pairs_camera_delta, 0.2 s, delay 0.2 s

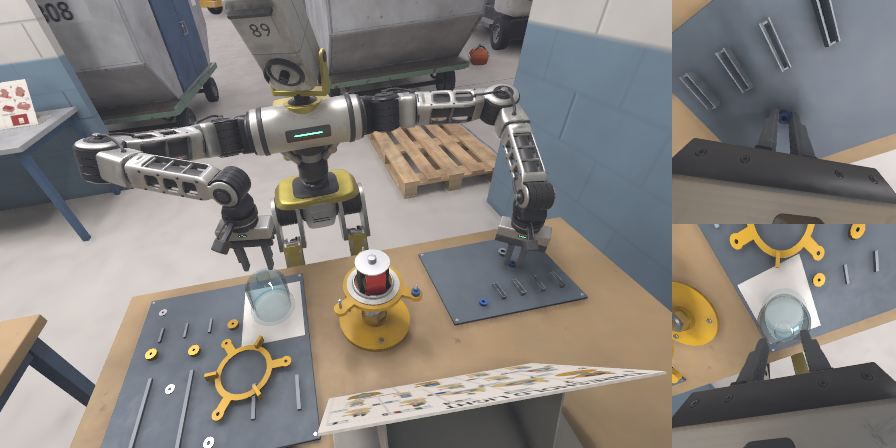R -177 91 743, 10 77 62, -99 7 8, 45. L 468 99 863, 10 77 63, -85 -26 45, 16. Base. Camera 676, -10 -77 -63

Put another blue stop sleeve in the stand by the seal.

L: position x=-10 y=-13 z=-11 grip=-15 | base forward=+0 left=+0 turn_left=+0.0
